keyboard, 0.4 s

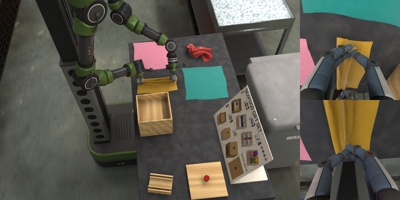R -162 1525 1222, 0 100 0, 9 0 -100, 0, tips 0 -9 145, 12 0 146, -12 1 147. L 44 1528 1241, 0 100 0, 9 0 -100, 0, tips 0 5 146, 12 -3 146, -12 -5 147. Base. Camera 1566, -5 81 58, 100 7 0

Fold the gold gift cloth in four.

R> d1 f12 s11 L> d1 f10 s9
